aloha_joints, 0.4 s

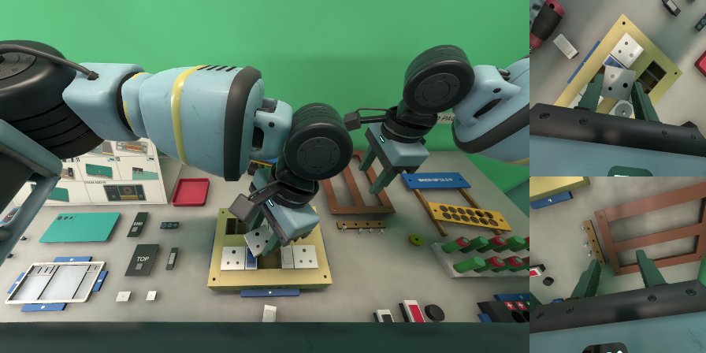R joints 117 50 -77 113 92 -101 -29, 473 -234 125, 0 0 -100, 100 2 0, 55. L joints 130 4 -95 105 111 -99 -141, 341 5 112, -17 31 -94, 88 48 0, 43. Torso joints 370. Base. Head 0 50. Camera 204 0 447, 64 0 -77, 0 -100 0
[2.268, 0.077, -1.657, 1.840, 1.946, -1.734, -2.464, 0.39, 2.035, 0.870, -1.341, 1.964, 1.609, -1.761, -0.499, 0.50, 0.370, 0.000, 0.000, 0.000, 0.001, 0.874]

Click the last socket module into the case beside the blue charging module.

[2.251, -0.018, -1.647, 1.903, 1.831, -1.769, -2.759, 0.31, 2.033, 0.869, -1.342, 1.963, 1.607, -1.760, -0.499, 0.50, 0.371, 0.000, 0.000, 0.000, 0.003, 0.873]
